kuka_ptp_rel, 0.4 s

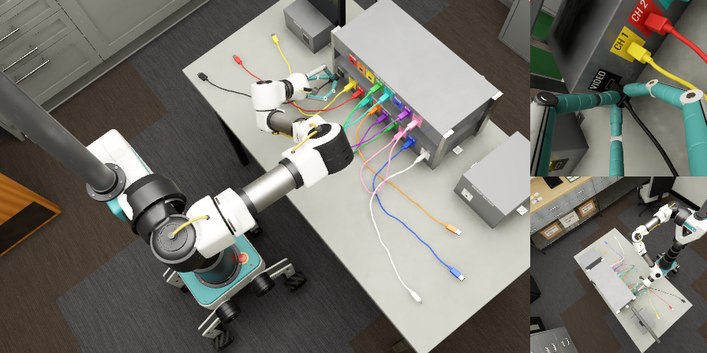R joints 90 7 -130 101 22 -74 -55, 677 86 52, 82 -1 -58, -58 -3 -82, 9, tips 0 -4 195, 14 5 198, -12 4 198. Torso joints 396. Base. Camera 144 -611 1428, 11 38 -92, 79 -60 -15

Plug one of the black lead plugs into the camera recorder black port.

PTP_REL {A1 -1.30, A2 0.59, A3 1.49, A4 -1.58, A5 -0.55, A6 0.58, A7 -1.98}
GRIP(10.6)
SET_thumb({thumb_x 0.0, thumb_y -1.7, thumb_z 0.4})
SET_index({index_x 0.0, index_y 1.1, index_z 0.0})
